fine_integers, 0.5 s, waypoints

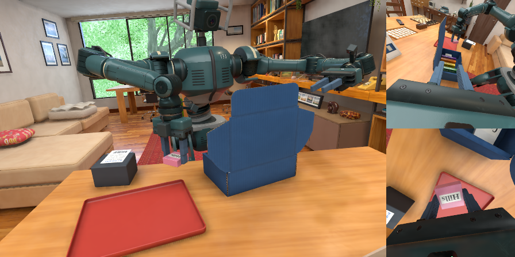R 464 -258 115, 2 -1 -100, 78 62 1, 54. L 469 247 266, 7 -95 -30, -100 -7 1, 32. Base. Camera 1052 -361 377, -92 26 -29, 29 95 -7
46357,-25846,11517,13588,28111,6,5421,46909,24697,26597,14933,-13735,10851,3168,0,0,0

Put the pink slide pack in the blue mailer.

47446,-12146,11254,19922,24150,181,4939,46964,24718,26597,14934,-13734,10856,3168,1,-1,0
